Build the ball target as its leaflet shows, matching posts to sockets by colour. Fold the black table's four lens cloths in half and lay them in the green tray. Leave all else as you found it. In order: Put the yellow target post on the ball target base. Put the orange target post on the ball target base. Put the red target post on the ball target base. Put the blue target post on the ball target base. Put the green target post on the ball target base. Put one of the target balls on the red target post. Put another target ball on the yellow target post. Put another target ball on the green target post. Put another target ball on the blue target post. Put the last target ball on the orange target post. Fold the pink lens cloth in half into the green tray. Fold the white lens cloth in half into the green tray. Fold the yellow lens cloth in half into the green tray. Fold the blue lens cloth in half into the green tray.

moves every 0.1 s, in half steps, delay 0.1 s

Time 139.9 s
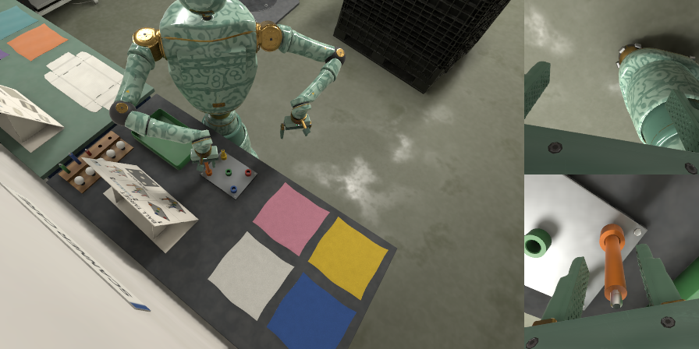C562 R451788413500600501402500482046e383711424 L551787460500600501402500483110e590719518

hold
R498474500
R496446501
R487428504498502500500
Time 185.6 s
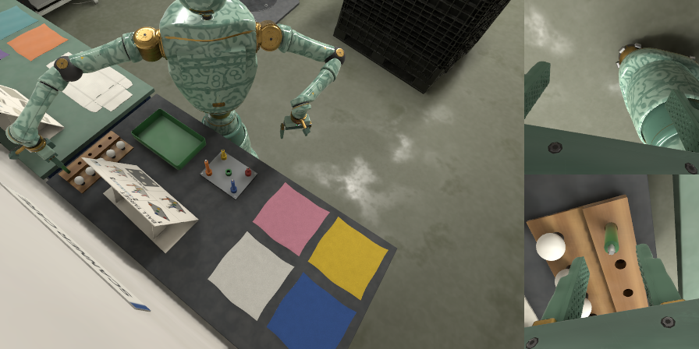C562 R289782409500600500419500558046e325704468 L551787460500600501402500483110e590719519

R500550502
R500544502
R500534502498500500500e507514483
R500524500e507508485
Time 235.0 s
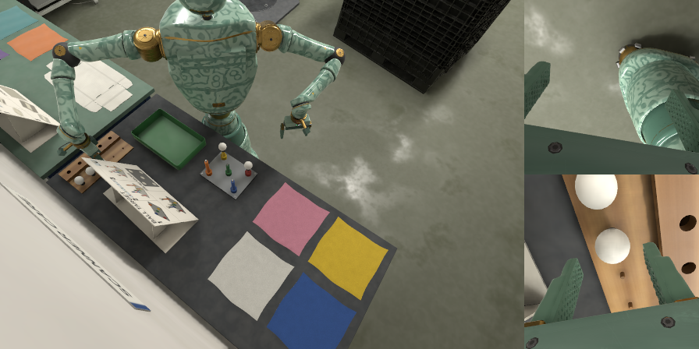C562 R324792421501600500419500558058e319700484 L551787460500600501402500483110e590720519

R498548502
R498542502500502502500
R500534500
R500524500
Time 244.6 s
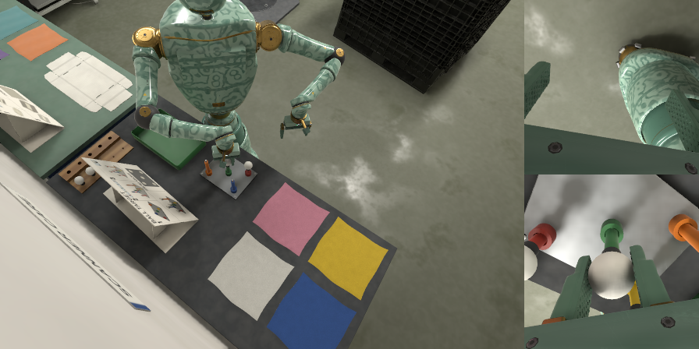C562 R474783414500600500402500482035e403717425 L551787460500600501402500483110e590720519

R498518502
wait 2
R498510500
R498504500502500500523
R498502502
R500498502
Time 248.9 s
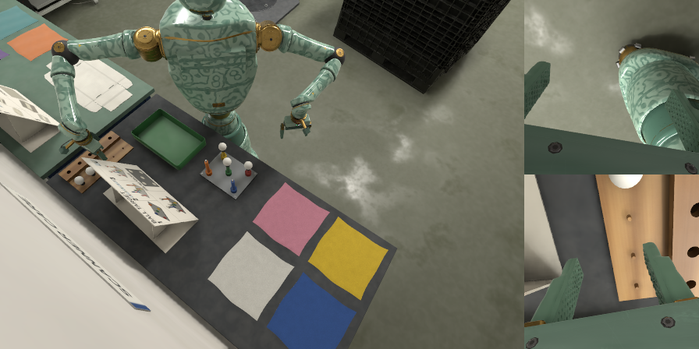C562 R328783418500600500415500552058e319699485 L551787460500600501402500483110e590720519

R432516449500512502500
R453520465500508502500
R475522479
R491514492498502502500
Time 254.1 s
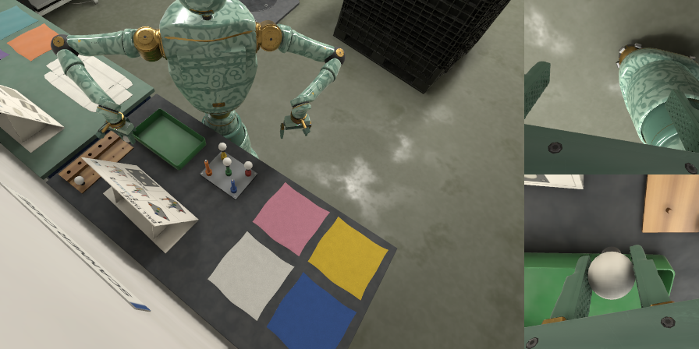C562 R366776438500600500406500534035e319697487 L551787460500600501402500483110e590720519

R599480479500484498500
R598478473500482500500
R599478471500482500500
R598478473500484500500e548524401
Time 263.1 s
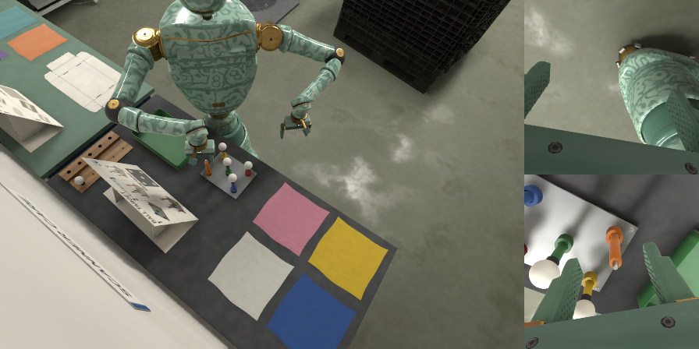C562 R448765407500600499400500493058e380709424 L551787460500600501402500483110e590720519

R403502546502512500500
R403502546502512500500
R403502544502510500500
R403500544502510500500e413500558
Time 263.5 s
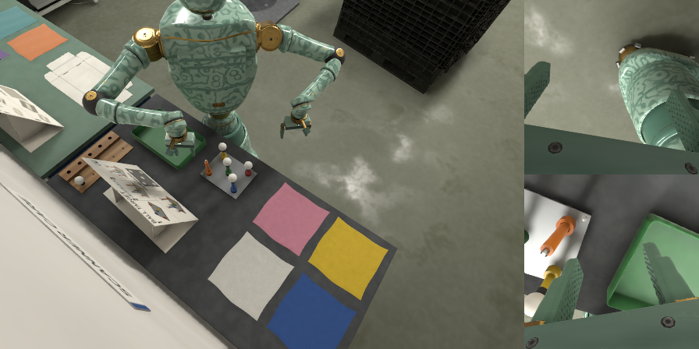C562 R425765417501600499400501501058e354707434 L551787460500600501402500483110e590720519

R403502544502510502500
R401508541502512502500
R402512539502514500500
R402516538502516500500
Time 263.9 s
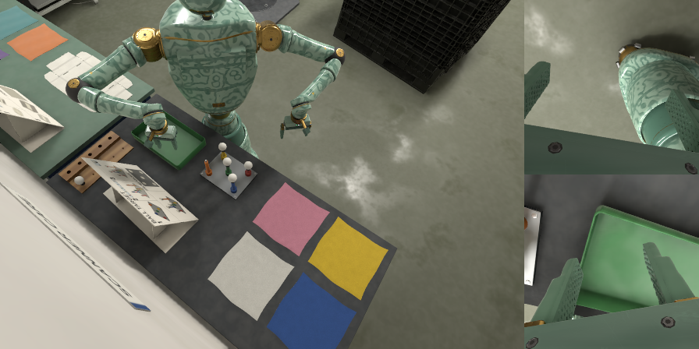C562 R407766424501600499400501509058e341707445 L551787460500600501402500483110e590720519

R402518536502518500500
R402518536502518500500
R402518536502518500500
R403520534502518502500
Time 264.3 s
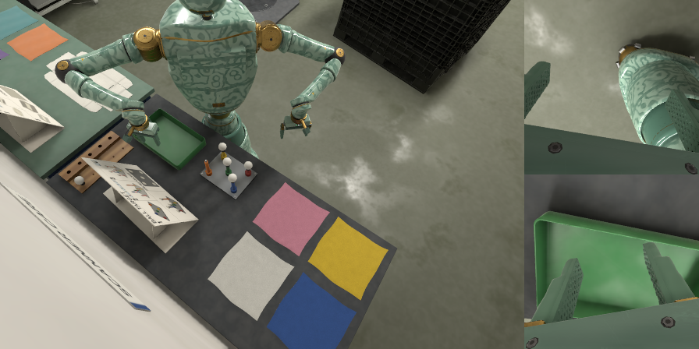C562 R384771432501600500403501523058e324703471 L551787460500600501402500483110e590720519

R403520534500516502500
R405518530500516500500
R408516514500516500500
R410518494500516500500
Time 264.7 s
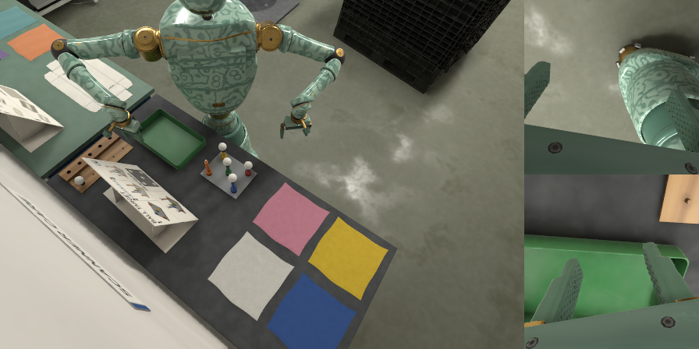C562 R364775438501600500406501534058e319696489 L551787460500600501402500483110e590720519

R414518469500514502500
R418516449500512502500
R419514439500510502500
R420514435500510500500
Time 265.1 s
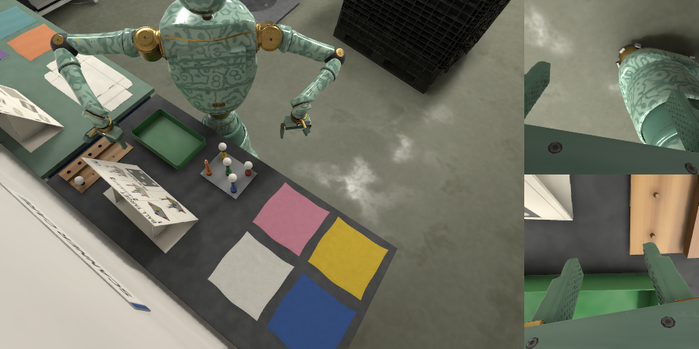C562 R349778430500600500409500541058e318695491 L551787460500600501402500483110e590720519

R420514433500510500500
R420514433500510502500
R420514433500510502500
R420514433498510502500
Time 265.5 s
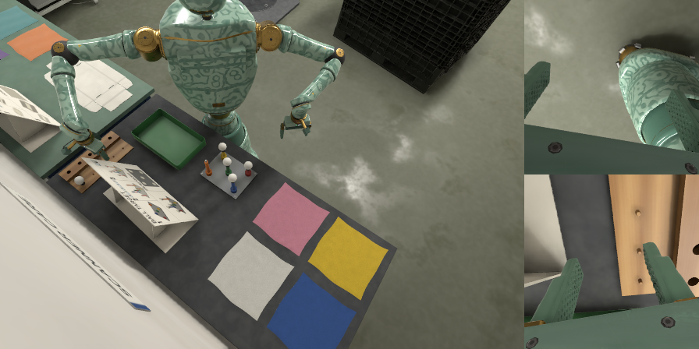C562 R331781417501600501412500548058e319698484 L551787460500600501402500483110e590720519

R421514431498510502500
R422514433498510502500
R428512436500510502500e530524434
R437512444499510504500e533524429
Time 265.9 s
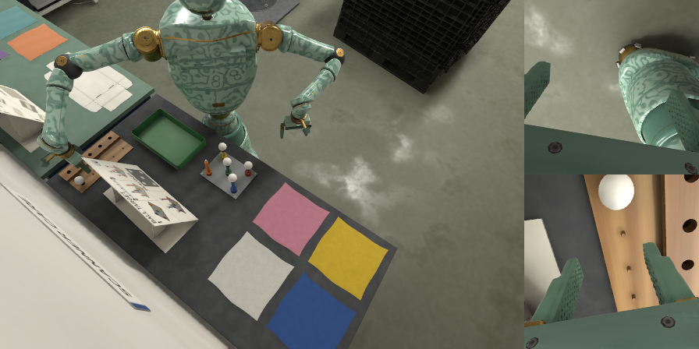C562 R313784402501600501417501555058e325705469 L551787460500600501402500483110e590720519

R458516460e528520444
R479520480498502502500
R492514490
hold
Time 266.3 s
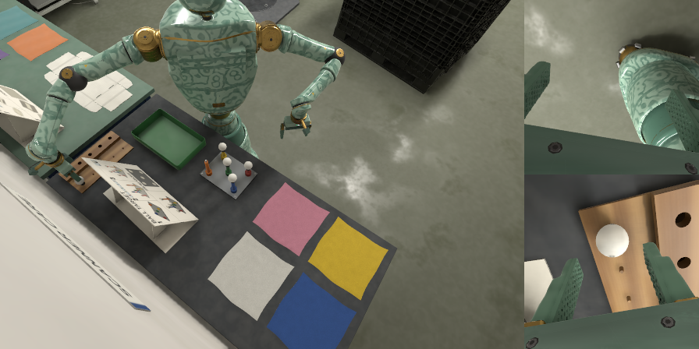C562 R307788396501600500418501558058e329709461 L551787460500600501402500483110e590720519

hold
hold
hold
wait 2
R502498502
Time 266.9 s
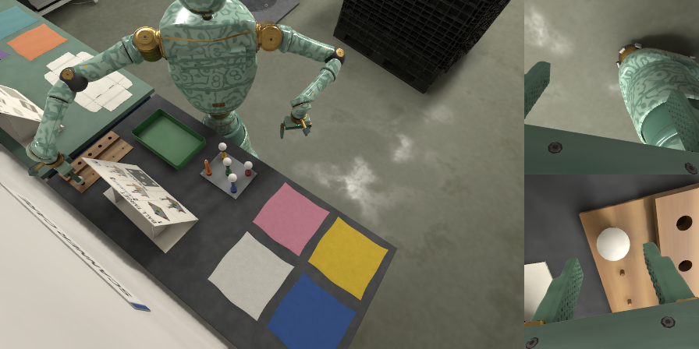C562 R307788396500600500418500558058e329709461 L551787460500600501402500483110e590720519

hold
hold
hold
R502514500
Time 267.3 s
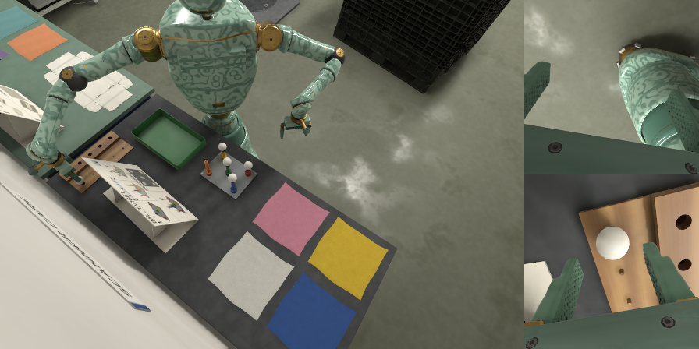C562 R307788396500600500418500558058e329708461 L551787460500600501402500483110e590720519

R500528500500502500500
R500542502
R500548502
R500550502502500502500
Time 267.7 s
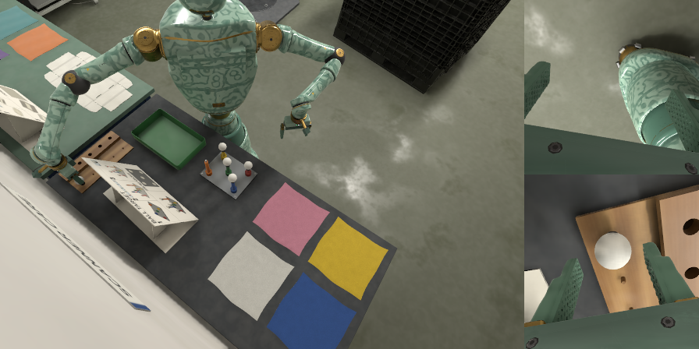C562 R307794397501600500419501558058e330711459 L551787460500600501402500483110e590720519

R498544500
R500534502
R500524502
R500512502
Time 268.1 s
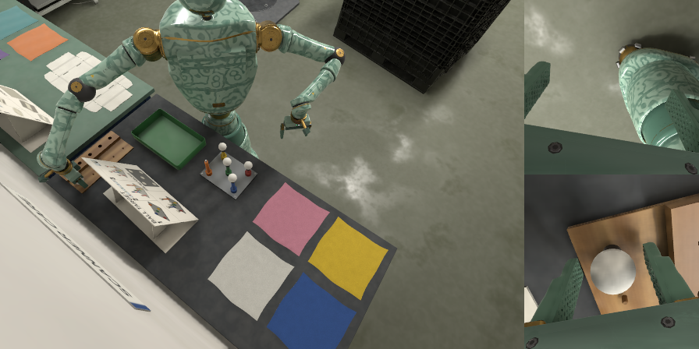C562 R307804397500600501419499558058e335717455 L551787460500600501402500483110e590720519

hold
hold
R500498500500500500460
R500498500500500500460
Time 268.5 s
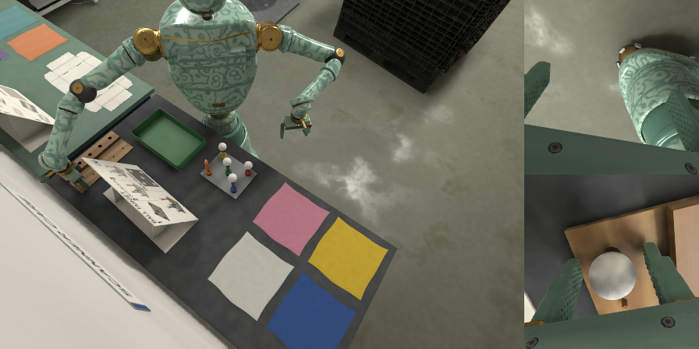C562 R307804397500600501419499558056e335718455 L551787460500600501402500483110e590720519

R500500500500500500460
R500500500
hold
hold
R500474500
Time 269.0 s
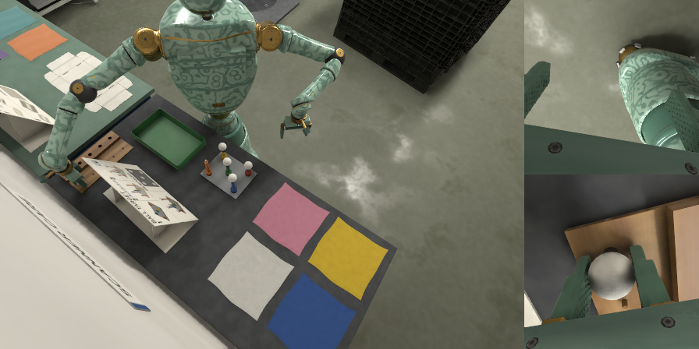C562 R307804397500600501419499558035e335718455 L551787460500600501402500483110e590720519

R502446500498500500500
R505422505
R512416510
R528428523500498498500
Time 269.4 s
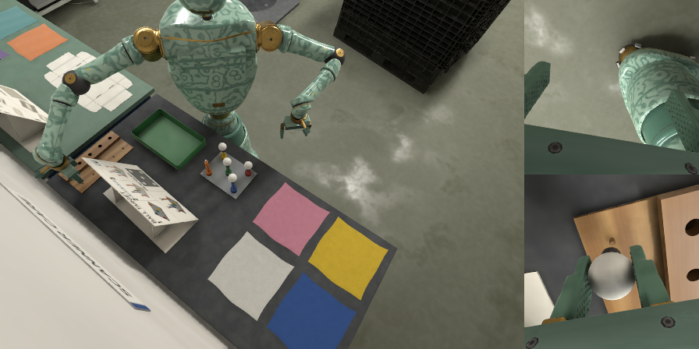C562 R308790397499600499419500558035e328709462 L551787460500600501402500483110e590720519

R546450539500494498500
R564470554500490498500
R576482564502488498500
R584488568503490496500
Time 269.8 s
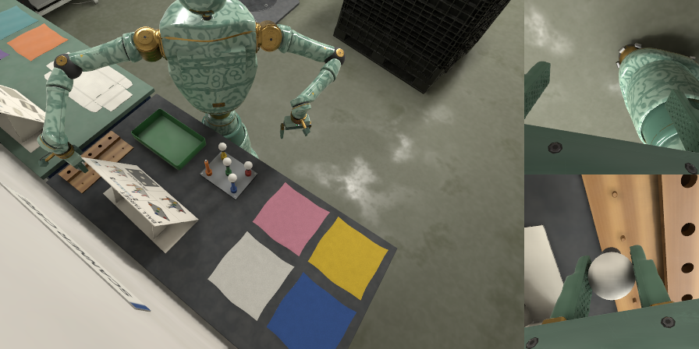C562 R320782407499600499415500553035e322702476 L551787460500600501402500483110e590720519

R585490568503490496500
R583492570502490498500
R583492570502488498500
R583490570502488498500
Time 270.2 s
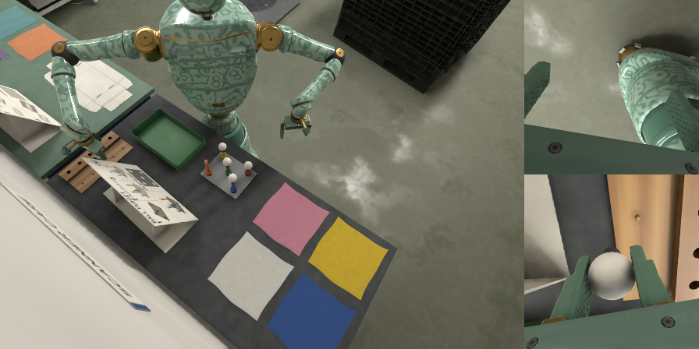C562 R337781421499600499412500547035e319698486 L551787460500600501402500483110e590720519

R583490570502490498500
R584490568500490498500e496496524
R585488562500488498500
R585484546502488498500
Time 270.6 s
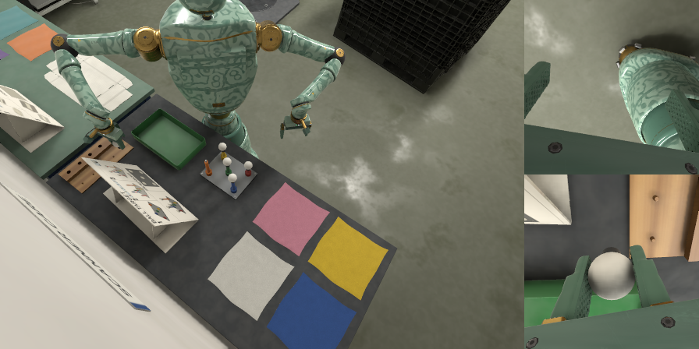C562 R355778435499600499408500539035e318696491 L551787460500600501402500483110e590720519

R589482528502486498500
R593478504502484498500
R596474486502484498500
R598472475500484500500
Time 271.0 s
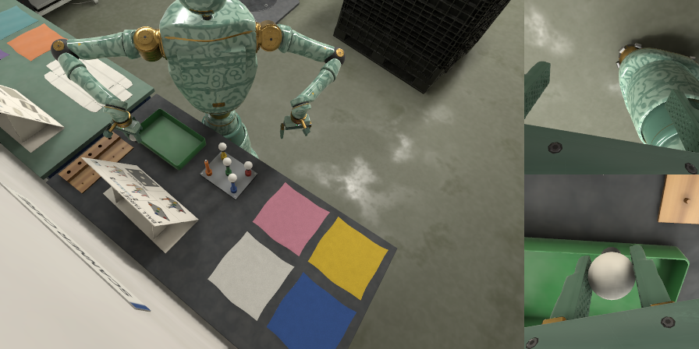C562 R371775437500600500405500531035e319698486 L551787460500600501402500483110e590720519

R596472472500484500500
R596470472500484500500
R596470472500482500500e550516401
R597472470500482500500e560508401
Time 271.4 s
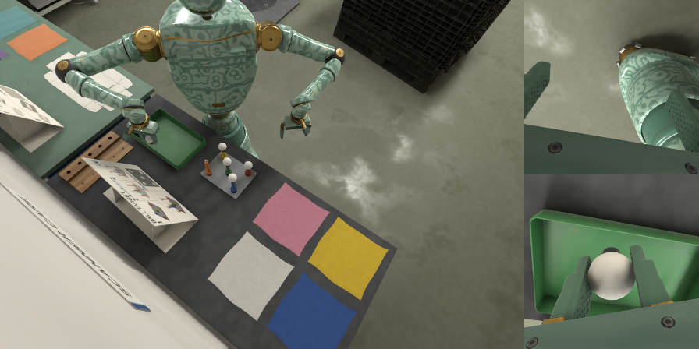C562 R394768431500600500402500518035e329705460 L551787460500600501402500483110e590720519

R597472470500484498500
R597476470500484498500
R597482470498482500500
R599488471498482500500
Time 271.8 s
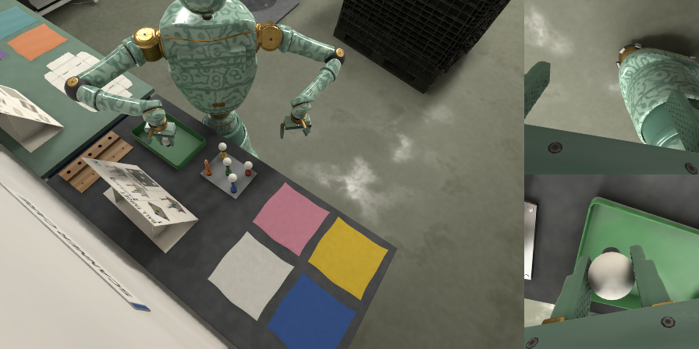C562 R415763424500600500400500505035e345706442 L551787460500600501402500483110e590720519

R601492469500482498500
R601496469500482498500
R599498471498482498500
R590496471498482500500
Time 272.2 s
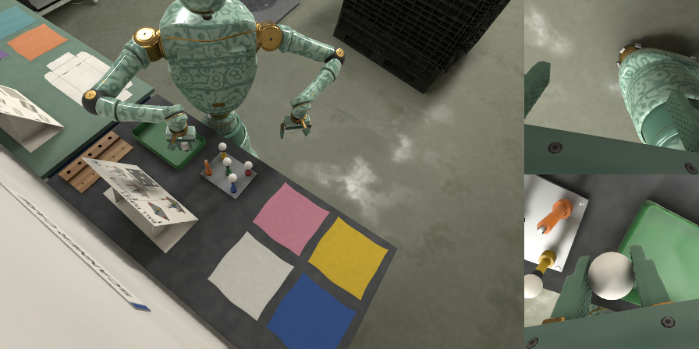C562 R433762419500600501400500494035e360706431 L551787460500600501402500483110e590720519

R580496473498484500500
R565498479498488498500
R545500486498492498500
R521500494
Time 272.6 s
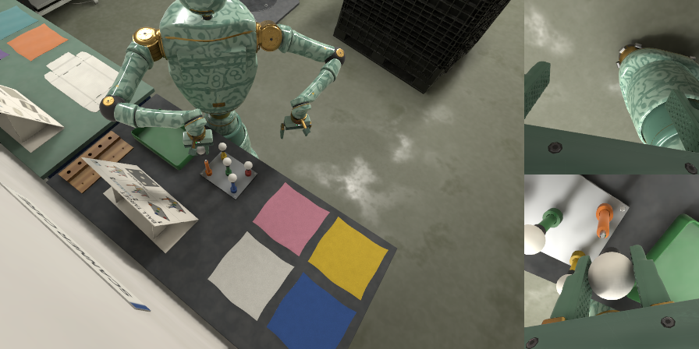C562 R450761414500600500401500483035e379706424 L551787460500600501402500483110e590720519

R507500497
hold
hold
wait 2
R498512502
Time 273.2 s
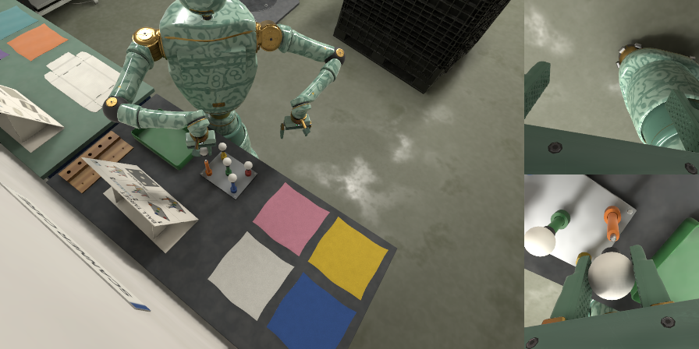C562 R451761413500600500401500483035e379706424 L551787460500600501402500483110e590720519

R498528502
R498534502500498500500e497532506
R498534502
R498528502
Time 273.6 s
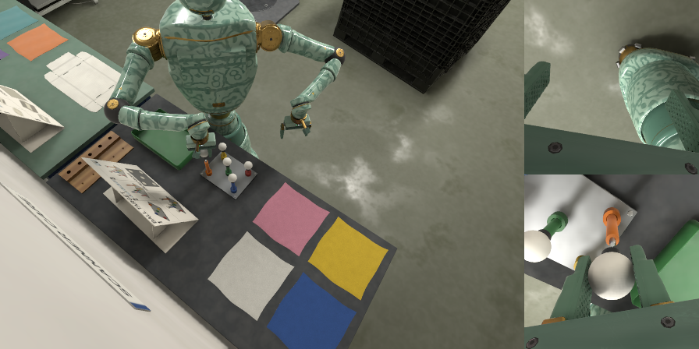C562 R451767413500600500402500482035e379712425 L551787460500600501402500483110e590720519

R498522502
hold
hold
hold
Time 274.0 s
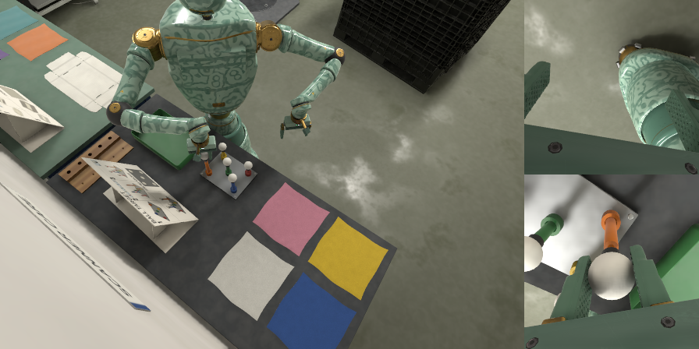C562 R450771413500600500402500482035e379714425 L551787460500600501402500483110e590720519

R500500502
R500502500
R500504500
R500506500
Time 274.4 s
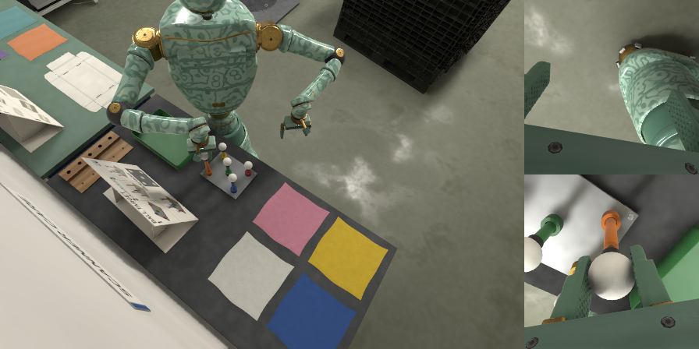C562 R450771413500600500402500482035e379714425 L551787460500600501402500483110e590720519

R500506500
R500506502
R500506502
R500508502
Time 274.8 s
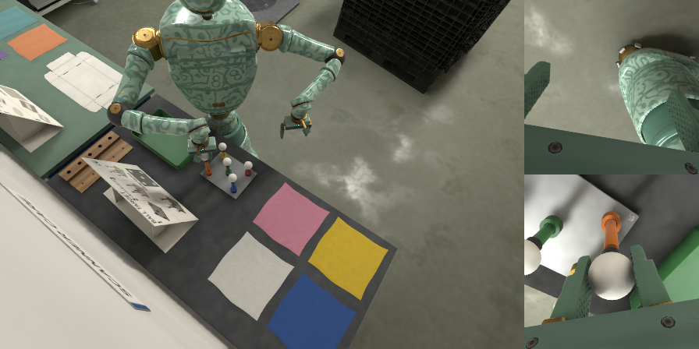C562 R450773413500600500402500482035e379715426 L551787460500600501402500483110e590720519

R500510500
R500510500
R500510500
R500510502500500498500
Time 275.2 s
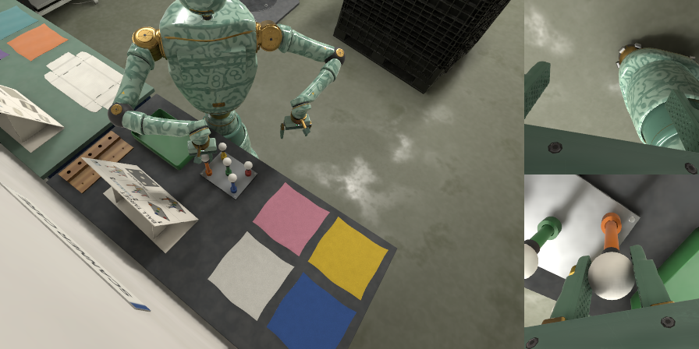C562 R450775413500600500402500482035e379717426 L551787460500600501402500483110e590720519

R500508502
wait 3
R500510502
R498514502
R498516502
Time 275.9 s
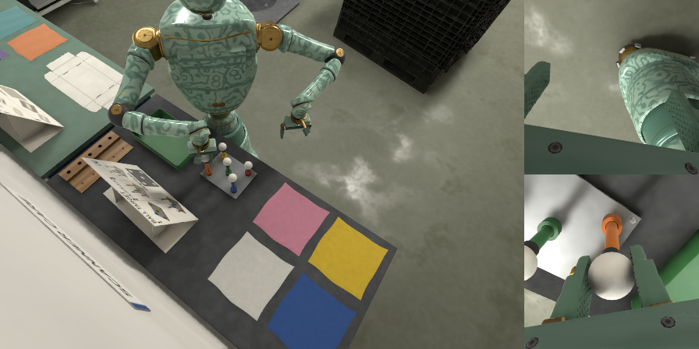C562 R451775413501600500402501482035e379717426 L551787460500600501402500483110e590720519

hold
R500518502
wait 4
R498510502
R498502502502500500523
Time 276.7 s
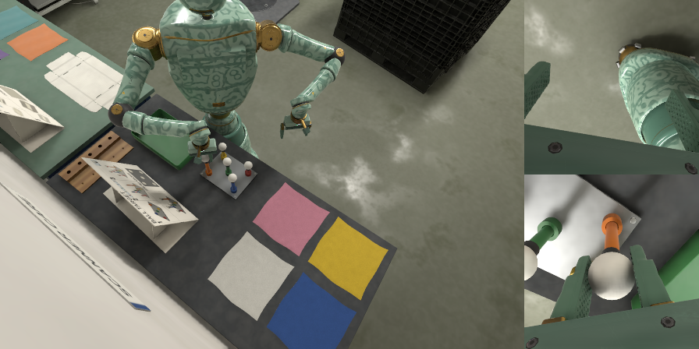C562 R451775413501600500402501482035e379717426 L551787460500600501402500483110e590720519

hold
hold
hold
hold
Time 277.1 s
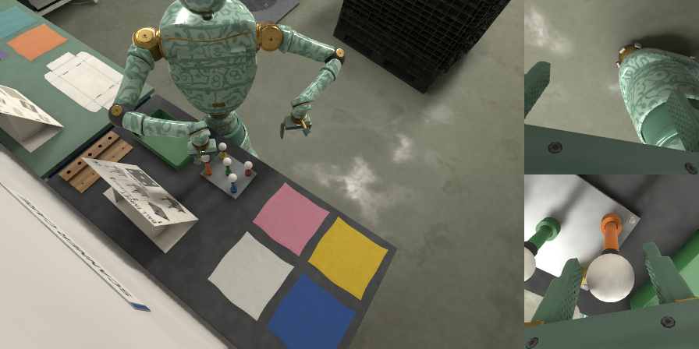C562 R450776413500600500402500482058e379717426 L551787460500600501402500483110e590720519

R500498500
hold
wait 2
R500474500 L500474500
R500450500 L500446500
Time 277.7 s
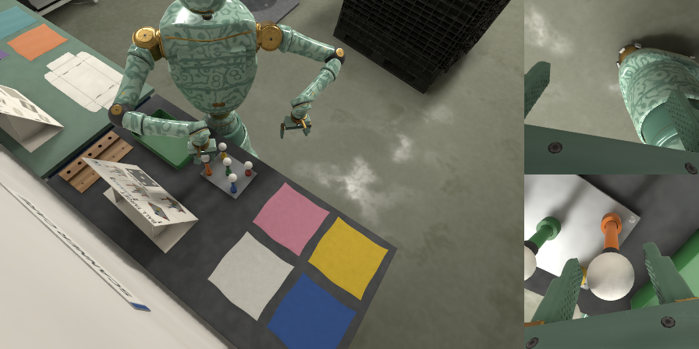C562 R450775413500600501402500482058e379716426 L551787460500600501402500483110e590719519

R498434500498496500500 L498424500
R498438502500490500500 L492418499500502500495
R497458504500480500500 L481438491500514500500
R497482506500472500500 L470466485500528500494
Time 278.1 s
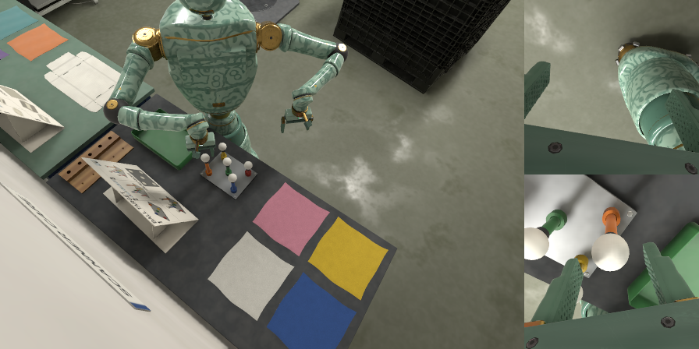C562 R450764414501600500402501479058e378709425 L550773459500600500401500483106e592714518

R497496508500468500500 L461484479502534500500
R495498507500466500497 L457490478502536500495
R495498507500466500500e498514502 L455492478500536500500
R495498507500466500500 L455492478500536500495
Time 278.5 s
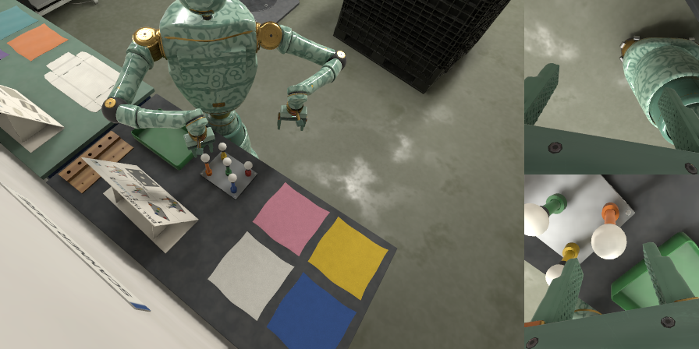C562 R449761415501600500409500458055e378708425 L543768455500600501400500506095e590719510

R497498508500466500500 L457492478500534500500
R497498508500466500500 L457492478500534500495
R495498507500466500500 L457492478498534500500
R495498507500466500500 L457490476498534500495
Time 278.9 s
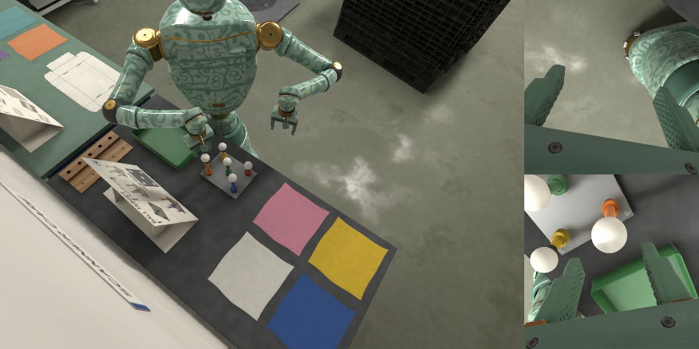C562 R449761416501600500425500434055e376711425 L533767450500600501406500534085e584726496

R495498507500466500500 L455490478500536500500
R497498506500466500497 L455492478500536500495e468516450
R497498506500466500500 L457492478500534500500e468516454
R497498508500466500500 L457492478500534500495e467512456
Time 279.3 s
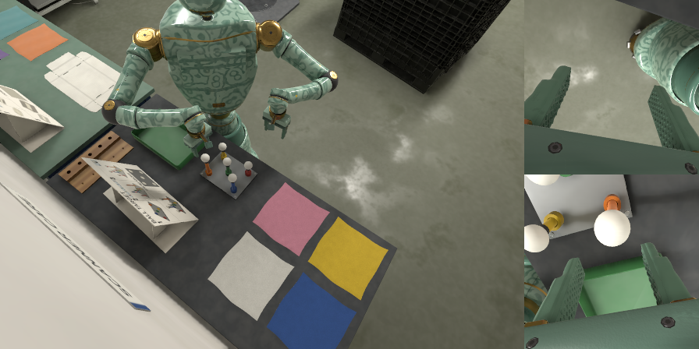C562 R448761417500600500444500417052e376712426 L523765445500600500418500557075e578728486

R495498507500466500500 L457492478500536500500e467508456
R495498507500466500500 L457490478498536500495
R497498508500468500500 L457492478500534500500
R497496508500466500500e497514504 L457490478500534500496e471492456
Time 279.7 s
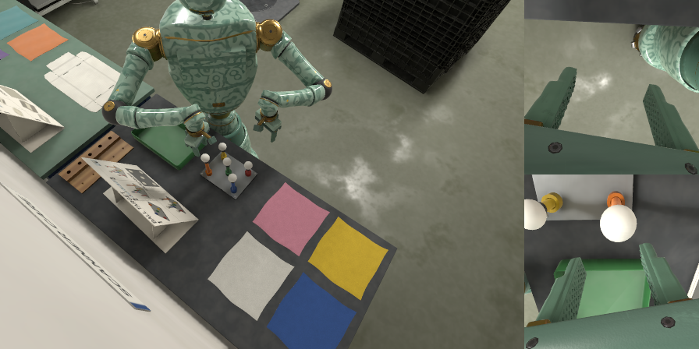C562 R447761419500600500463500407052e375714426 L516764441500600500433500574065e573730479

R495496507500466500500 L457490478500534500500e471490458
R495498507500466500497 L457490478498534500495e470492460
R497498508500466500497 L455492478498536502500e466496463
R497498508502468500500 L457492478500536502496e465494465
